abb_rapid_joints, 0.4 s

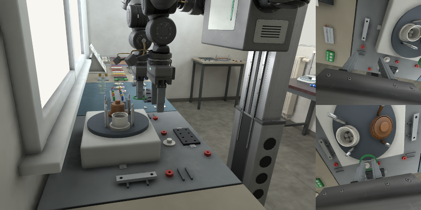R joints 91 -4 -111 95 -69 0 7, 444 10 206, 0 0 -100, 3 -100 0, 19. L joints 98 33 -115 125 -69 -6 1, 419 225 241, 0 0 -100, 3 -100 0, 60. Torso joints 895. Base. Camera 554 829 454, -21 -92 -33, -98 21 4
T_ROB_R: MoveAbsJ [91.2,-3.7,-111.3,94.8,-68.9,-0.4,6.5], vmax, fine, tool0;
T_ROB_R: g_MoveTo 19.0;
T_ROB_L: MoveAbsJ [97.7,32.7,-114.8,124.7,-69.3,-6.3,1.3], vmax, fine, tool0;
T_ROB_L: g_MoveTo 59.9;
Set_torso [894.7];
Set_base [0.0,0.0,0.0];

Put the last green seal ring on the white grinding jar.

T_ROB_R: MoveAbsJ [91.7,-11.7,-113.2,72.5,-67.7,8.5,-6.1], vmax, fine, tool0;
T_ROB_R: g_MoveTo 21.6;
T_ROB_L: MoveAbsJ [99.3,40.0,-116.2,128.9,-70.0,-6.8,-2.0], vmax, fine, tool0;
Set_base [0.1,0.0,0.0];
